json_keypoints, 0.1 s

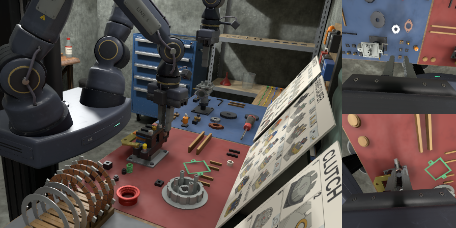R 367 23 80, 0 0 -100, 99 -16 0, 12. L 379 333 223, 0 0 -100, 0 -100 0, 21. Base. Camera 687 -714 411, -36 87 -34, 91 40 8
{"right": {"points": [367.6, 22.4, 199.5, 351.7, 25.1, 79.6, 383.2, 19.9, 79.5]}, "left": {"points": [378.6, 333.2, 343.2, 378.8, 312.4, 223.2, 378.7, 353.8, 223.2]}, "base": [0.0, 0.0, 0.000]}

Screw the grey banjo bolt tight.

{"right": {"points": [367.1, 21.6, 198.9, 356.3, 30.0, 79.0, 377.6, 13.5, 78.9]}, "left": {"points": [378.6, 333.1, 343.3, 378.8, 312.3, 223.3, 378.6, 353.7, 223.3]}, "base": [0.1, 0.0, 0.000]}
